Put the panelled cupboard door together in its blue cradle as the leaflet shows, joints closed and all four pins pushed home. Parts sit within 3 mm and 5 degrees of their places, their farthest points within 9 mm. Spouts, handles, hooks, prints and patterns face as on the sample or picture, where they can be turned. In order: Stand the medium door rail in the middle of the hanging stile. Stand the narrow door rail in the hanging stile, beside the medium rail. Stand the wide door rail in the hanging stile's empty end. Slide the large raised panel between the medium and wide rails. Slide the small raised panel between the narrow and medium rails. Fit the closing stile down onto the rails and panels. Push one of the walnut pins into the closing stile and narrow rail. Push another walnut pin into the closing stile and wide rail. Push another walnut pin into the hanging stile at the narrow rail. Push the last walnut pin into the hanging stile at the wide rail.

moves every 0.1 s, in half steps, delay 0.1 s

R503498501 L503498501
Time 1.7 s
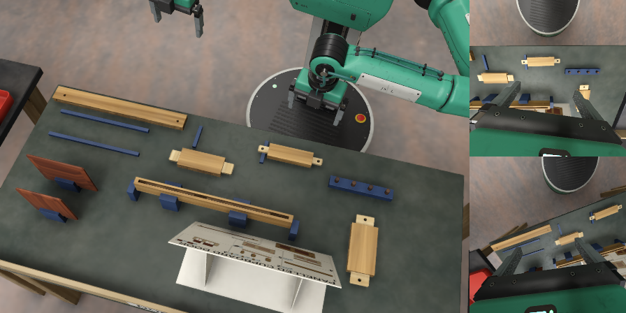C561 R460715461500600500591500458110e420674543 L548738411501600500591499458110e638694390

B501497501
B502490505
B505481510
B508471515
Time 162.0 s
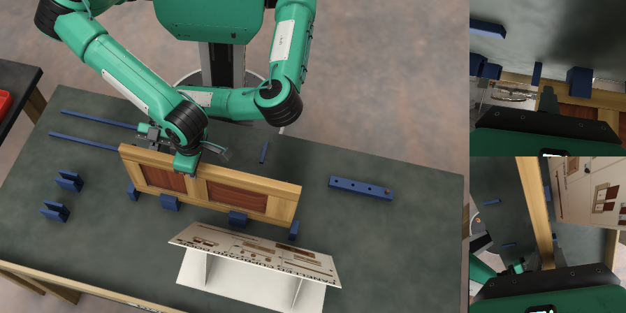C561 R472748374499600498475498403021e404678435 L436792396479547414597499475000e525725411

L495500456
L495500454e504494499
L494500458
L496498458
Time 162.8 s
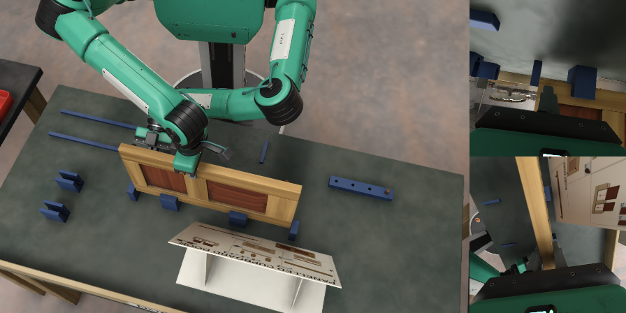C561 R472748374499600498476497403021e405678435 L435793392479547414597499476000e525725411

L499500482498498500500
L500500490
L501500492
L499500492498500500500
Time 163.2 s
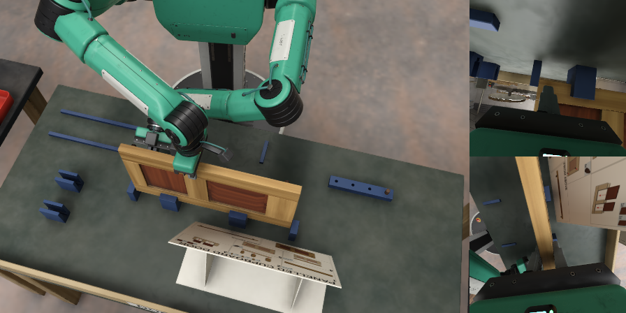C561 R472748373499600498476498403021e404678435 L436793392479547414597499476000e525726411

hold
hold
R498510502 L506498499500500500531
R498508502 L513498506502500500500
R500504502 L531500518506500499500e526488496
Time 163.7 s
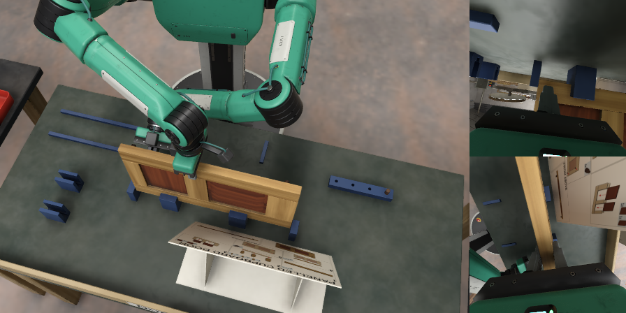C561 R472748373499600498475498403021e404678435 L436793392479547414597499476000e525726411

R500502502 L550500525510500499500e540488496
L574498519516498496500e568484494
L591498511521498493500e594478494
L601498501525500492500e607474502
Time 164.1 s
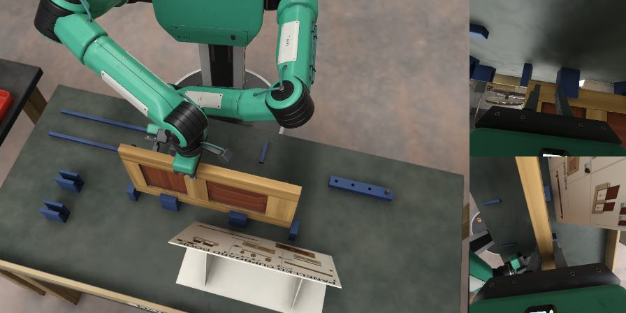C561 R472748373499600499475499403021e404678436 L446793396480553418597499476031e534723410

L609502496527500492500e621472508
L612500491529498494500e626468517
L612498489529498494500e621466526
R499502504 L614504491529500492500e623472536
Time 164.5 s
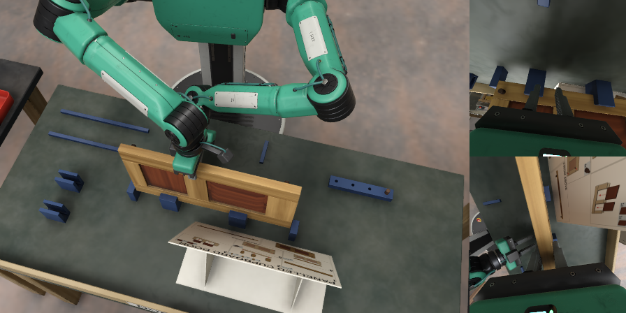C561 R472748373499600499475498403021e404678435 L468793395484569430597499476031e558716412

L614502489529500492500e618472543
L614502491529500492500e613476550
L612502491529500492500e603478553
L612502493529500492500e593482557
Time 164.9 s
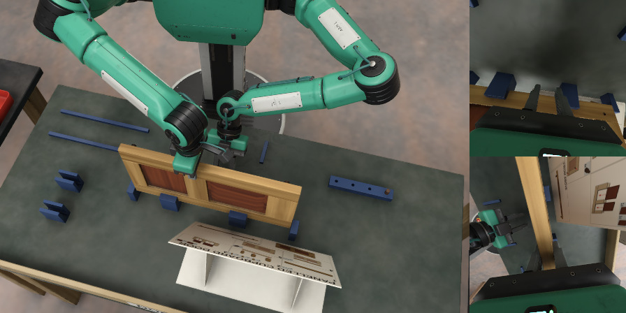C561 R472748373499600498475498403021e404678436 L493794393488583446597499476031e584710421

L610500493529498492500e581484557
L612500493529498492500e575490557
L612500493529500492500e569496556
L615500495529500492500e561502554
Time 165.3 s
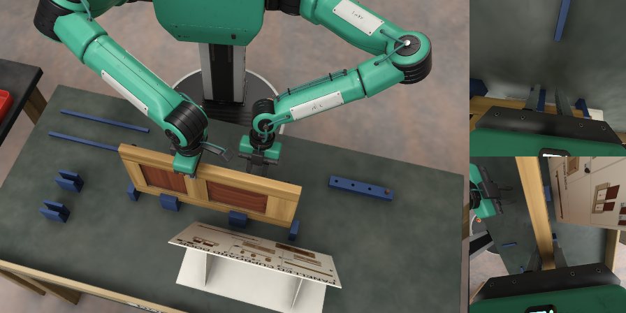C561 R472748373499600498475498403021e404678436 L516794392493594465597498476031e603707434

L613500495529500492500e550504547
L611498495529500492500
L613496497531500489500
L613496497529500490500e533526533
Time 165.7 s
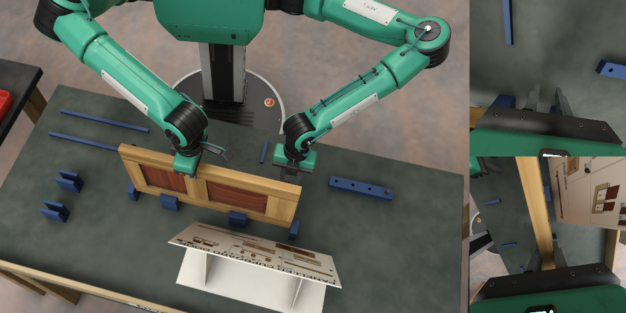C561 R472748373499600498475498403021e404678436 L541795390498599486597499476031e615708445

L613496497529500492500e529530528
L613496497529500492500e517518518
L613494497529500490500e507504509
L613494497529500490500
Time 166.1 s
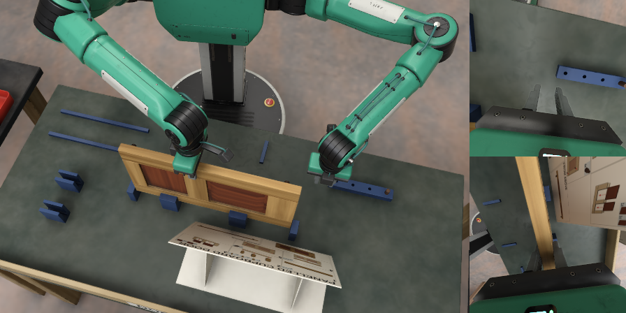C561 R472748373499600498475498403021e404678436 L565794389503600509597499475031e622712452

L611494497529498492500
L607494498527498492500
L603496497525500490500e490502485
L594500496525500490500e482500476
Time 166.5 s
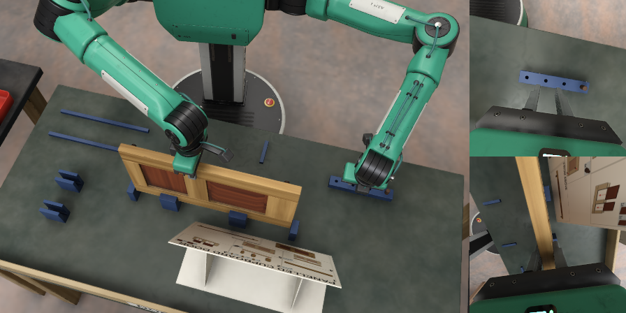C561 R472748373499600498475498403021e404678436 L589793389508595529597499476031e623714453

L580506494521500493500e479506471
L562516495515500494500
L544524497511502494500
L524530500
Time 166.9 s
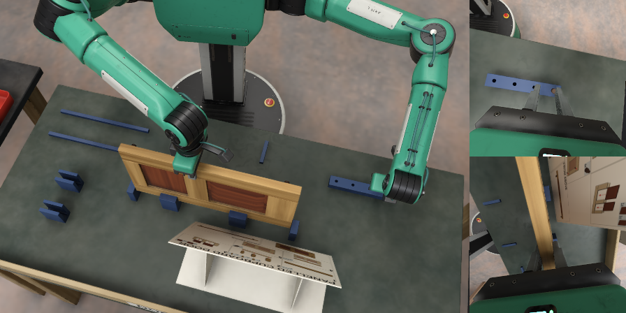C561 R472748373499600499475498403021e404678436 L606795387512589544597499476031e620715449

L510532500502500498500
L502524502
L500512500
L498504500
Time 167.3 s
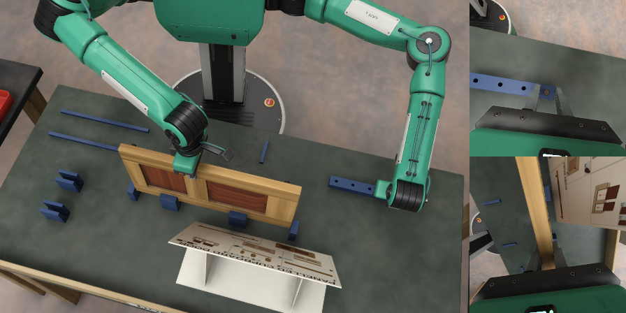C561 R472748373499600498475498403021e404678436 L610801387513588546597498475031e619718447

hold
L498498502
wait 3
L496496503
hold
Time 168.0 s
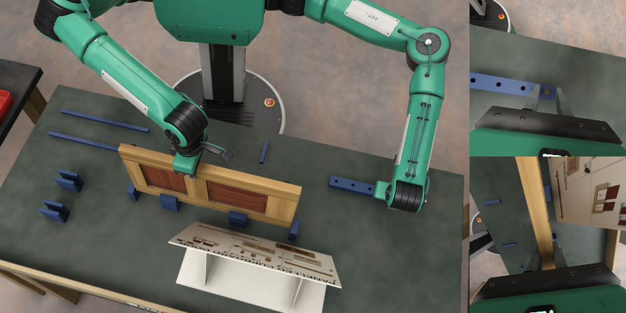C561 R472748373499600498475498403021e404678436 L610802387514588546597498475031e619718447

hold
hold
L498496502500500500469
hold
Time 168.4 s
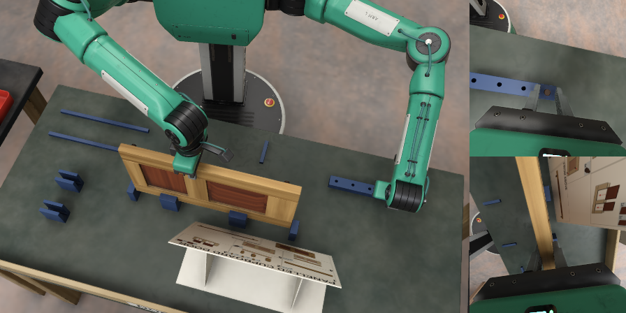C561 R472748373499600498475498403021e404678436 L610802387514588546597498475030e619718447

hold
hold
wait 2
L498492500
L498484500
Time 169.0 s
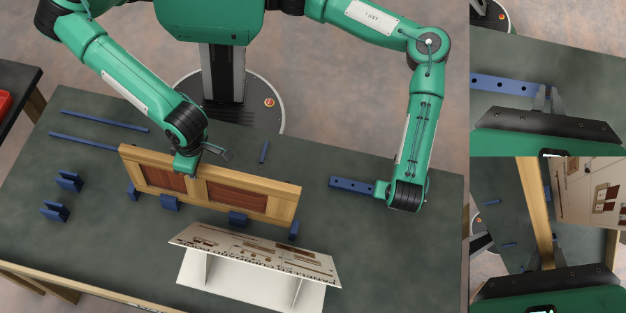C561 R472748373499600498475498403021e404678436 L610802387514588546597498475011e619718447

L498472502
L496464503
L488460502494500501500e503480506
L480462499488500502500
